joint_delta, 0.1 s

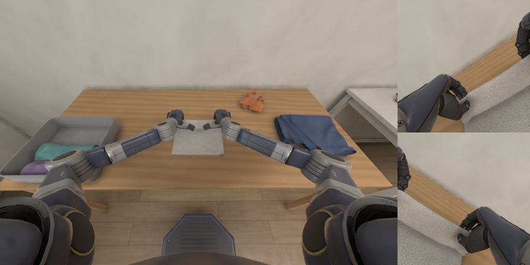R joints 38 59 -97 86 1 -48 79, 630 -101 864, 40 10 -91, 92 1 40, 6, tips 16 39 122, 21 61 126, 4 60 126, -12 55 122, -28 56 109. L joints 38 59 -97 87 1 -49 80, 628 98 864, 40 -10 -91, -91 1 -40, 7, tips 17 -40 122, 21 -62 125, 4 -62 125, -13 -57 122, -28 -59 109. Torso joints 568. Base. Head 0 52. Camera 110 0 1422, 62 0 -79, 0 -100 0

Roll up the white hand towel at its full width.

R531446480521353505561494t501511496i499490497m500494498r500500500l500500500 L533447478520353507565493t500491497i500509497m500505498r500500500l500500500 B500500500 E501500
